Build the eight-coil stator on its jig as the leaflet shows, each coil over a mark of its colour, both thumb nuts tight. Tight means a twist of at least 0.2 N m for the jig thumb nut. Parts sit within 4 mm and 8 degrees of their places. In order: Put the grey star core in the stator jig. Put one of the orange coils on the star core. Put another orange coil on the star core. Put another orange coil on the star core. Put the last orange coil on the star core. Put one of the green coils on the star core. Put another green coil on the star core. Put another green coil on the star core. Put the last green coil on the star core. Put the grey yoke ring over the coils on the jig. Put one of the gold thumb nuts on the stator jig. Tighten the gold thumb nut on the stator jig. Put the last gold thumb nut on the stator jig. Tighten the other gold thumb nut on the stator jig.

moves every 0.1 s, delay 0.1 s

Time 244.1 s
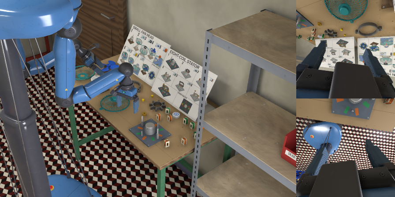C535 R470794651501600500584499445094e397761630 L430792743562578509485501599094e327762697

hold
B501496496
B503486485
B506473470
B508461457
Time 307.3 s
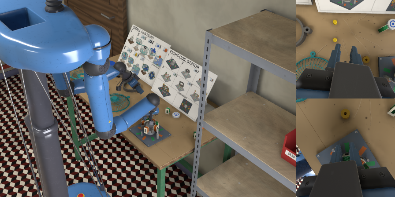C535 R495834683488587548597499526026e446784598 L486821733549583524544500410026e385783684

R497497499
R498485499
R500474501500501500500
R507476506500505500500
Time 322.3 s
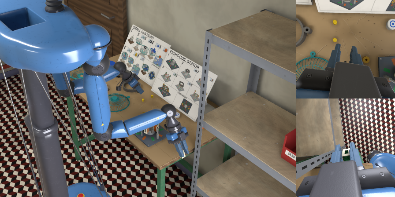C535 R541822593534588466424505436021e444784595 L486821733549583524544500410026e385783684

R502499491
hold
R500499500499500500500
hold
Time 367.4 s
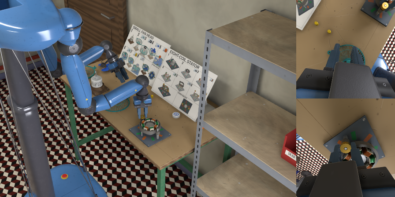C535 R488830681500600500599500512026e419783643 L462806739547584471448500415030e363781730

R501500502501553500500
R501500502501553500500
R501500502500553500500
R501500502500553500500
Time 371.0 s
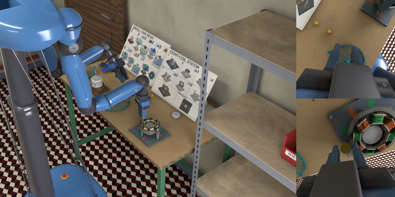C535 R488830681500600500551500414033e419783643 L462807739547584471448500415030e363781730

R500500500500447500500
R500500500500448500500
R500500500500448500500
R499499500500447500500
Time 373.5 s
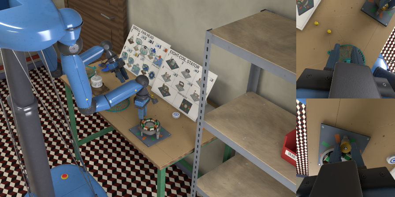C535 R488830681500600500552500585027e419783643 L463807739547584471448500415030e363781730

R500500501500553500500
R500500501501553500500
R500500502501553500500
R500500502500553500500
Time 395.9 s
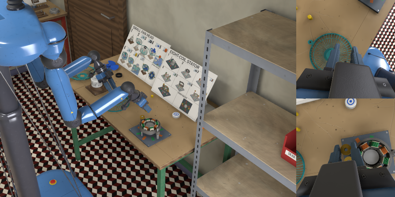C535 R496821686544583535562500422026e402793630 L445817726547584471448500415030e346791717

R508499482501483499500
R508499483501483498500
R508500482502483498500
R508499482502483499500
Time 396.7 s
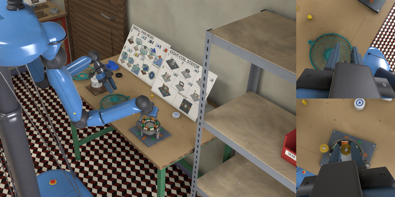C535 R503821670522579558593500464026e412792627 L445817726547584471448500415030e346791717

R507499481502483499500
R507499481502483499500
R507499481502483500500
R506502481502483500500
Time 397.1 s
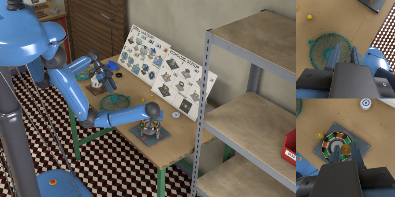C535 R507821662507576564599500490026e422789625 L445817726547584471448500415030e346791717

R506506482502484500500
R504508487501488500500
R503507492501493500500
R501503496
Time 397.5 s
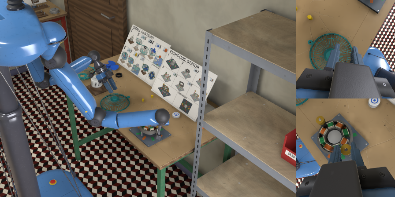C535 R509824655493574566599500511026e433784622 L445817726547584471448500415030e346791717

hold
hold
hold
R500504501499499500500
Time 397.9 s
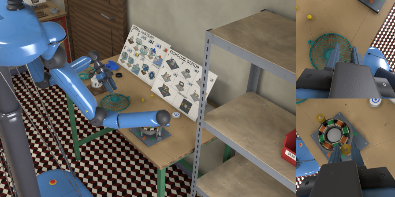C535 R509824654492574567599500512026e434783621 L445817726547584471448500415030e346791717

R500507501
R500507500
R500506500500500499500
R500508500
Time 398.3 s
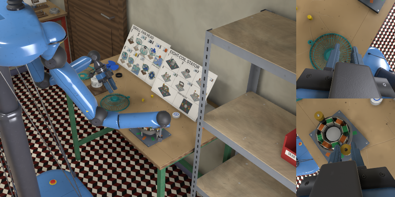C535 R509827654491575566599500513026e435783622 L445817726547584471448500415030e346791717

R500507501
R500504501
hold
hold
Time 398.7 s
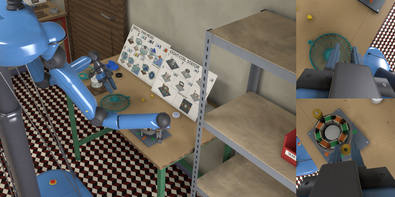C535 R509829654492575566599499513026e435783622 L445817726547584471448500415030e346791717

R500500500
hold
hold
hold
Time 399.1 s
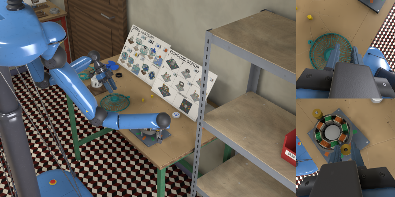C535 R509829654492575566599499513026e434783622 L445817726547584471448500415030e346791717

R500500500
hold
hold
hold
R500500500500500500510
R500500500500500500507
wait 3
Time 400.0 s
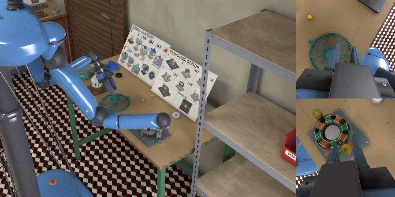C535 R509829654492575566599500513033e435783622 L445817726547584471448500415030e346791717

R500500500498500500500
R500502501496500499500
R500502501492500499500
R499502500488500499500
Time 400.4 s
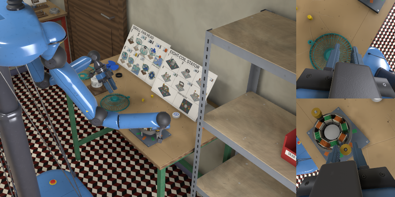C535 R509829654492577564599499513033e434783622 L445817726547584471448500415030e346791717

R499502500485500498500
R500502500483499498500
R500501499482499498500
R500500499483500498500
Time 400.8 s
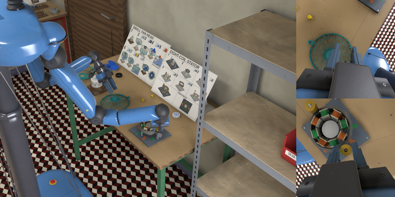C535 R509830654494589546599500514033e433784626 L445817726547584471448500415030e346791717

R500501499483500498500
R500500499483500498500
R500499499483500497500
R500499499484500497500
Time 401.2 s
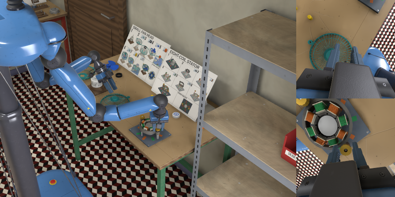C535 R509830654497598521599500514033e433784631 L445817726547584471448500415030e346791717

R500500499487500499500
R500500499491500499500
R500500500495500499500
hold
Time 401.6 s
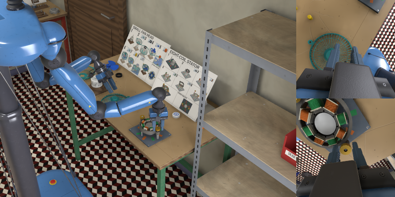C535 R509830654500600501599500514033e433784634 L445817726547584471448500415030e346791717

hold
R499500500500500500467
hold
hold
R500499500
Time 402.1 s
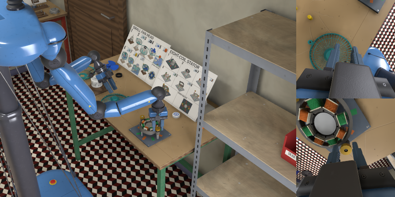C535 R509830654500600500599500513033e432784635 L445817726547584471448500415030e346791717

hold
hold
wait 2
R500500500500521500500
R500500500500542500500
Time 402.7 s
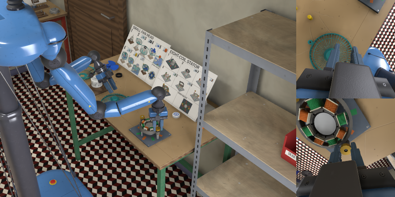C535 R509830654500600500599500514026e432784635 L445817726547584471448500415030e346791717

R500500500500549500500
R500500500500550500500
R500500500500550500500
R499500500501550500500
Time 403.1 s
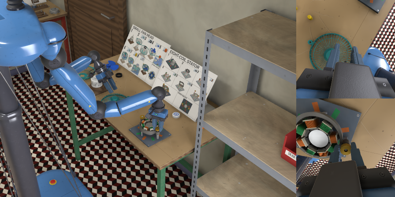C535 R509830654500600500585500447026e433784635 L445817726547584471448500415030e346791717

R499500500501550500500
R499500500500550500500
R499500500500550500500
R499500500500550500500
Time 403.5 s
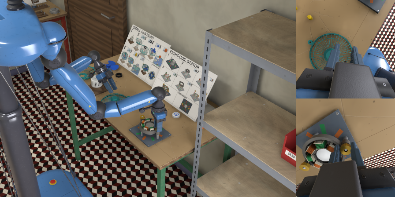C535 R510830654501600500525500403026e432784635 L445817726547584471448500415030e346791717

R499500500500550500500
R499500500501550500500
R499500501501550500500
R499500501500550500500
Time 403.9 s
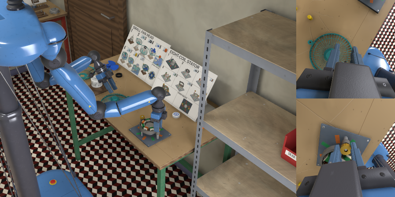C535 R510830653501600500451500413026e432784635 L445817726547584471448500415030e346791717

R499500501500550500500
R500500501500550500500
R500500501500549500500
R500500501500550499500
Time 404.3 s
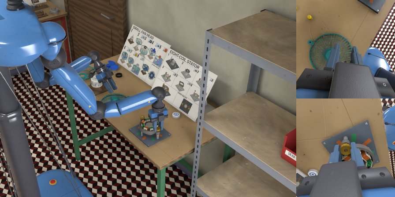C535 R509830653500600499404500471026e433784635 L445817726547584471448500415030e346791717

R500500501500550499500
R500500501500550499500
R500500501500550499500
R500500501500548499510
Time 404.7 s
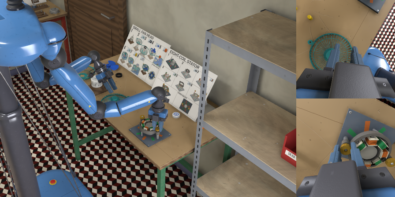C535 R509831653500600499411500545026e432784635 L445817726547584471448500415030e346791717

R501500501500539499507
R501500501500525499500
R500500500500493500500
R500499500500462500500
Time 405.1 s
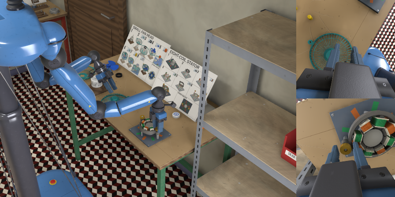C535 R509831654500600499450501586036e433784635 L445817726547584471448500415030e346791717

R500499500500449500500
R500499500500448500500
R500500500500448500500
R500500500500447500500
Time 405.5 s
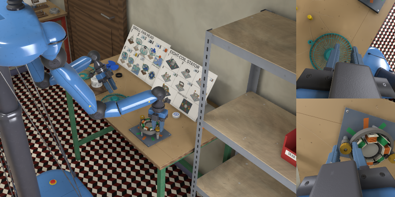C535 R509830654500600499407501537033e433784635 L445817726547584471448500415030e346791717

R500500500500447500500
R500499500500447500500
R500499500500447500500
R499500500500447500500
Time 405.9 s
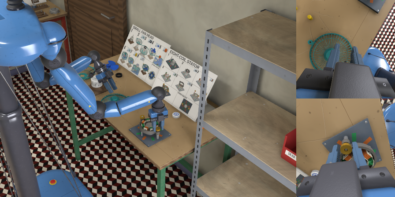C535 R510830654501600500409501458033e432784635 L445817726547584471448500415030e346791717

R499500500500447500500
R500499500500448500500
R500499500500448500500
R500500500500447500500
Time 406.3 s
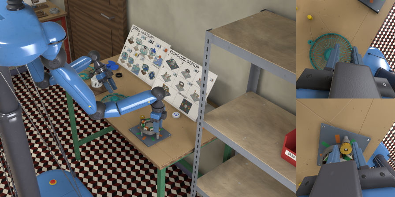C535 R509830654501600500467500405033e432784635 L445817726547584471448500415030e346791717

R500500500500447501500
R500499499500447501500
R500499499500447500500
R500500500500448500500
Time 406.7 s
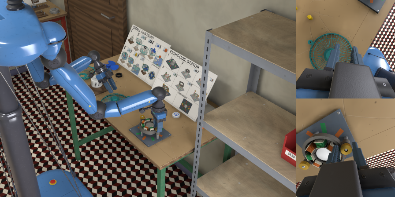C535 R509830654500600500546500411033e433784635 L445817726547584471448500415030e346791717

R499500500500448500500
R499499500500447500500
R500499500500447500500
R500500500500447500500
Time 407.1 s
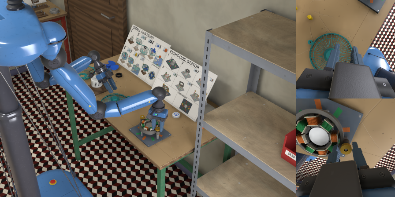C535 R509830654500600500596500471033e433784635 L445817726547584471448500415030e346791717

R500500500500447500500
R500500500500448500500
R500499500500448499500
R500499500500447499500
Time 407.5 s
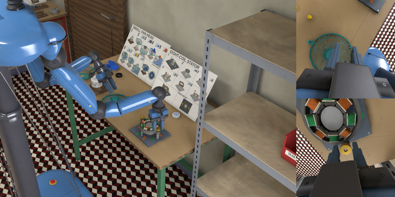C535 R509830654499600500587501549033e433783635 L445817726547584471448500415030e346791717

R500500500500447500500
R500500500500449501467
R500499500500459500500
R500499500500470500500
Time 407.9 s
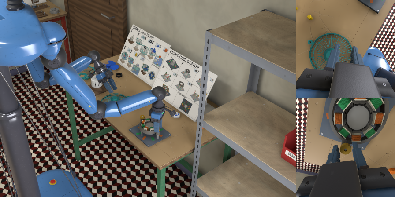C535 R509830654500600499526501597033e433783635 L445817726547584471448500415030e346791717

R499500500500484500500
hold
hold
R499500500500500500500
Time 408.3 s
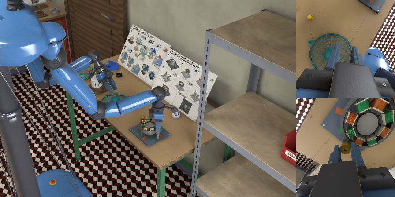C535 R509830653500600499498501600027e433784635 L445817726547584471448500415030e346791717

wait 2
R499500500500522500500
R499500500500545500500
R499500500500553500500
R499500500500553500500
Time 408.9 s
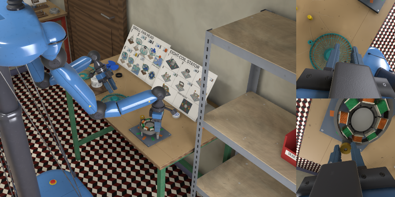C535 R509830653500600499530501595027e433784635 L445817726547584471448500415030e346791717

R499500501500553500500
R500500501500553500500
R500500501500552500500
R500500501500553500500
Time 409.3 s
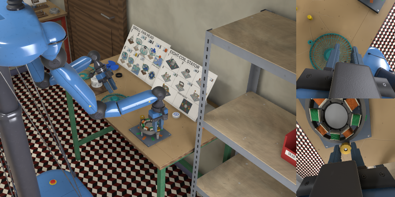C535 R509830653500600499590501544027e433784635 L445817726547584471448500415030e346791717

R500500501500553500500
R500500501500553499500
R500500501500553499500
R500500501500552500500
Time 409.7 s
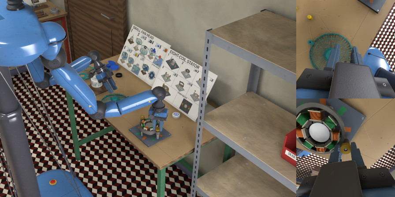C535 R509830653500600500594500465027e433784635 L445817726547584471448500415030e346791717

R500500501501552500500
R500500501500553499500
R500500501500553499500
R500500501500553500500
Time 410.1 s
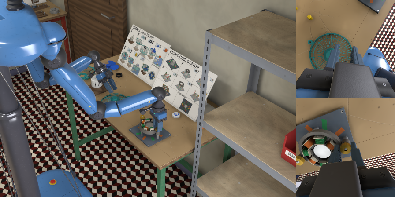C535 R509830653500600500540500409027e432784635 L445817726547584471448500415030e346791717

R500500501500553500500
R501500500500553499500
R501500500500553499500
R501500500500553500500
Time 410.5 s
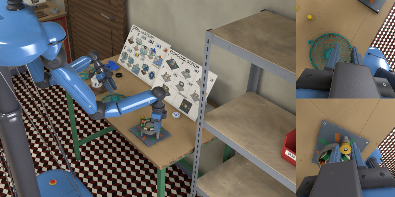C535 R509830654500600500462500408027e432784635 L445817726547584471448500415030e346791717

R500500500500552500500
R500500500500552499500
R500500500500553499500
R500500500500553499500
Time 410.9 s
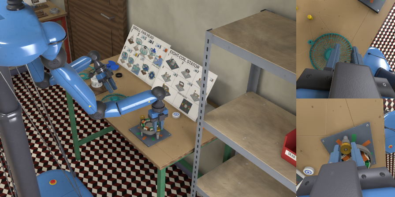C535 R509830654500600499407500463027e432784635 L445817726547584471448500415030e346791717

R500500500500553499500
R500500500500553499500
R500500500500553499500
R500500500500551500510
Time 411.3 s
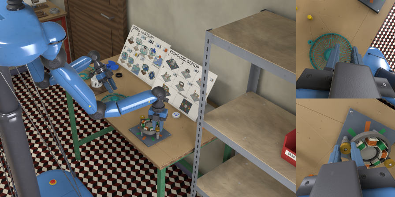C535 R509830654500600499409501542027e433784635 L445817726547584471448500415030e346791717

R500500500500541500506
R500500500500526499500
R500500500500494499500
R500500500500463500500
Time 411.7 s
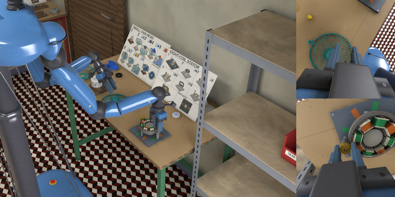C535 R509830654500600500449501586027e433784635 L445817726547584471448500415030e346791717

R500500500500449500500
R500500500500447500500
R500499500500447500500
R500499500500447500500
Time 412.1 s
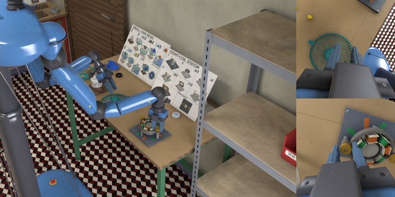C535 R510831654501600500407501536033e432784635 L445817726547584471448500415030e346791717

R500499500500448500500
R499500500500448500500
R499500500500447500500
R500500500500447500500
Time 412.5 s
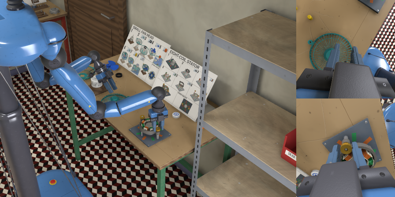C535 R509830654501600500409501458033e432784635 L445817726547584471448500415030e346791717

R500499500500447500500
R500499500500447500500
R500500500500447500500
R500500500500448500500
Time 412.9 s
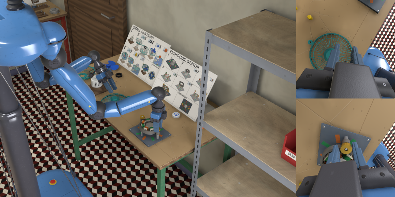C535 R509830654501600500468501405033e432784635 L445817726547584471448500415030e346791717

R500499500500448500500
R500499499500447500500
R499500499499447500500
R499500500499447500500
